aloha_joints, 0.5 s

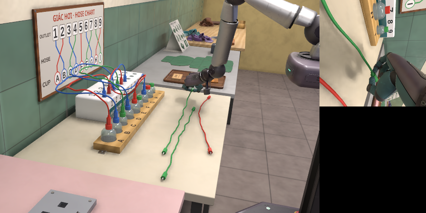R joints 8 71 -12 100 26 -42 -48, 551 -252 46, 2 -68 -73, 100 0 4, 2, tips 18 34 106, 18 58 107, 6 45 62, -10 43 55, -22 42 51. Torso joints 795. Base. Camera 368 1385 566, 19 -92 -35, -97 -23 6
[0.137, 1.244, -0.204, 1.740, 0.453, -0.742, -0.843, 0.02, 0.018, 0.034, 0.106, 0.018, 0.058, 0.107, 0.006, 0.045, 0.062, -0.010, 0.043, 0.055, -0.022, 0.042, 0.051, 0.795, 0.000, 0.000, 0.000]

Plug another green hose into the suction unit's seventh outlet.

[0.484, 0.981, 0.033, 1.837, -0.010, -0.555, -0.496, 0.00, 0.019, 0.048, 0.099, 0.021, 0.045, 0.100, 0.006, 0.045, 0.063, -0.010, 0.043, 0.056, -0.021, 0.041, 0.051, 0.795, 0.000, 0.000, 0.000]
